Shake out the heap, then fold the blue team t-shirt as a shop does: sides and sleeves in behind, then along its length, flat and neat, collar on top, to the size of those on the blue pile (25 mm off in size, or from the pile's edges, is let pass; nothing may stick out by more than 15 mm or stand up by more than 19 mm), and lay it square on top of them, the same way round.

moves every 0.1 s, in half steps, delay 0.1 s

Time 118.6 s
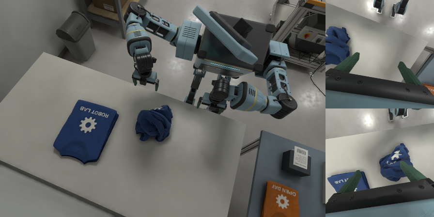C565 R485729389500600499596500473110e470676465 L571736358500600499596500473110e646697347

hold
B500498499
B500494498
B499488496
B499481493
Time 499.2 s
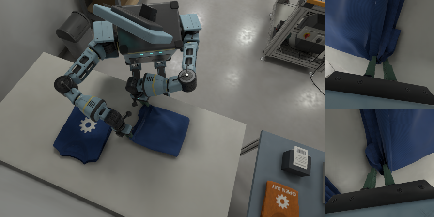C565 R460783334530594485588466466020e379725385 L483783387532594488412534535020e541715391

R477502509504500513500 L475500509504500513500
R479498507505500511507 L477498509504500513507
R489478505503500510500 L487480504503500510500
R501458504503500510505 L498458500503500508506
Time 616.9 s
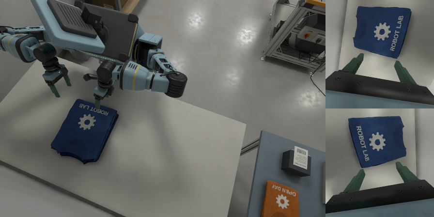C565 R377725380509591460473463411088e302686431 L429725364470591471528537589088e520684366

L501500504500500500500
hold
hold
hold
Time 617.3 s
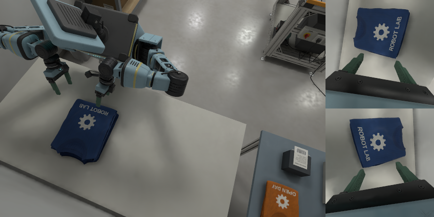C565 R378725382509591458472462412088e302685432 L430725365470591471527538588088e521683367

hold
hold
hold
hold
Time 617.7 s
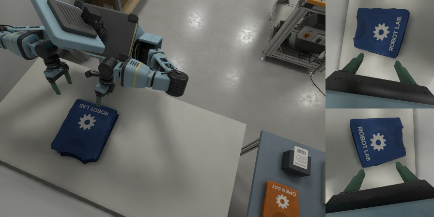C565 R378725382509591459472462412088e302685432 L430725366470591471527538589088e521683367

hold
hold
hold
hold
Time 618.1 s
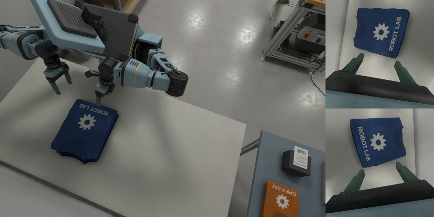C565 R378725382509591459472462412088e302685432 L430725366470591471527538589088e521683367

done
